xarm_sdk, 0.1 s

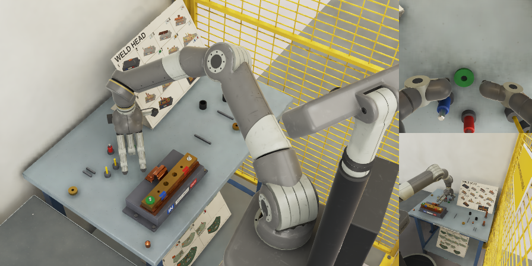R 670 -219 23, 0 0 -100, -59 81 0, 32, tips 0 -29 157, 30 124 158, 0 27 160, -30 125 157. Camera -68 748 1446, 29 -59 -75, -90 -44 0
arm.set_servo_cartesian([669.6, -219.1, 22.8, -180.0, -0.1, -144.0])
arm.set_gripper_position(179)
arm.move_thumb(0.0, -28.5, 157.5)
arm.move_index(30.3, 124.1, 157.6)
arm.move_middle(0.0, 26.8, 160.1)
arm.move_ring(-30.3, 124.7, 156.7)

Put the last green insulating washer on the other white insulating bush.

arm.set_servo_cartesian([669.7, -219.2, 10.6, -179.9, -0.1, -144.0])
arm.move_thumb(0.0, -28.4, 157.5)
arm.move_index(30.3, 124.8, 156.9)
arm.move_middle(0.0, 26.9, 160.1)
arm.move_ring(-30.3, 124.2, 156.9)
